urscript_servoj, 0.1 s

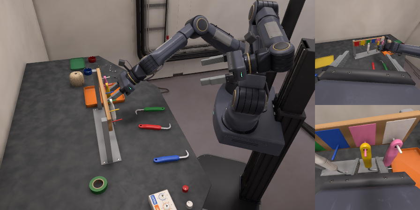R joints -31 71 18 58 98 -25 59, 648 261 133, 67 46 -58, 54 -84 -3, 48. L joints 93 -53 -5 129 69 89 86, 246 348 383, 94 10 -33, 12 -99 3, 110. Torso joints 536. Camera 222 1034 764, 20 -76 -62, -96 -27 3
servoj([-0.5371, 1.2317, 0.3211, 1.0168, 1.7086, -0.4386, 1.0376]) # right
rq_move(144) # right
servoj([1.6272, -0.9324, -0.0956, 2.2531, 1.1996, 1.5563, 1.5012]) # left
rq_move(0) # left
set_torso([0.536])

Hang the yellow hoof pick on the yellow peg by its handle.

servoj([-0.5354, 1.2571, 0.3281, 0.9775, 1.7143, -0.4372, 1.0140]) # right
rq_move(237) # right
servoj([1.6267, -0.9319, -0.0969, 2.2531, 1.1990, 1.5570, 1.5005]) # left
